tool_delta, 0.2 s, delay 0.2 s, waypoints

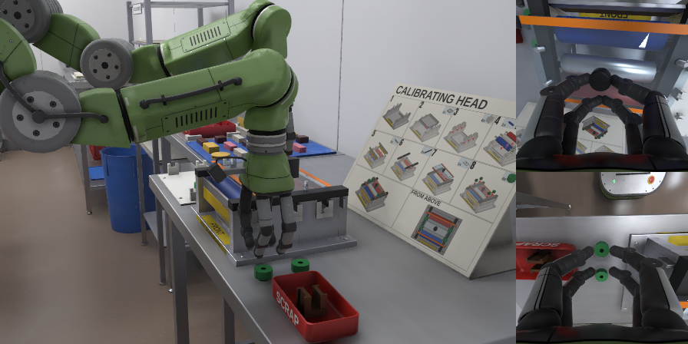R 11 331 769, -1 100 0, -37 0 93, 21, tips 19 -18 146, 18 19 146, -18 18 146, -18 -19 146. L 30 248 1000, 6 99 -14, -41 15 90, 23, tips 18 17 144, 18 -22 148, -18 -4 145, -18 5 145. Base. Camera 381, 0 27 96, 100 0 0

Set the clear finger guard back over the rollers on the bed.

R500500500501500500501t500500500i500501500m500500500r500500500 L499498501501499500485t501473486i500548469m500540467r500460469 B500500500
